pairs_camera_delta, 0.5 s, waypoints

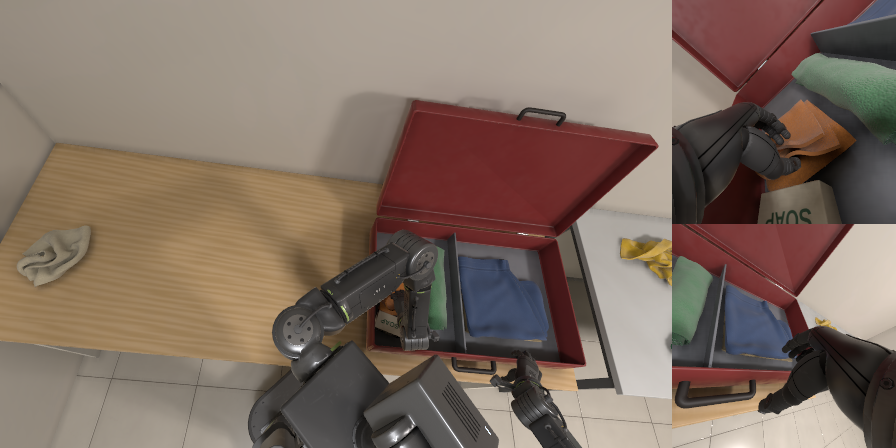R 476 394 967, -5 37 93, 63 -70 32, 71, tips 13 -2 105, 18 81 105, 3 81 105, -11 81 102, -23 82 89. L 218 269 1164, -10 28 96, -9 95 -28, 28, tips 13 -19 104, 17 -60 105, 4 -59 105, -10 -59 102, -23 -60 92. Base. Camera 1965, 12 -44 -89

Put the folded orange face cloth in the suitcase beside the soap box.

R: position x=+0 y=+0 z=+0 rotation rx=+0.0 ry=+0.1 rz=-0.1 grip=-1 thumb thumb_x=+0 thumb_y=+0 thumb_z=+0 index index_x=+0 index_y=+0 index_z=-1 middle middle_x=+0 middle_y=+1 middle_z=+0 ring ring_x=+0 ring_y=-1 ring_z=+0 little little_x=+0 little_y=+0 little_z=+0 | L: position x=+0 y=-2 z=-20 rotation rx=-1.5 ry=-0.1 rz=-0.1 grip=+6 thumb thumb_x=+0 thumb_y=+3 thumb_z=+0 index index_x=+0 index_y=-3 index_z=+0 middle middle_x=+0 middle_y=-4 middle_z=+1 ring ring_x=+0 ring_y=-4 ring_z=+0 little little_x=+0 little_y=-5 little_z=+0 | base forward=+0 left=+0 turn_left=+0.0
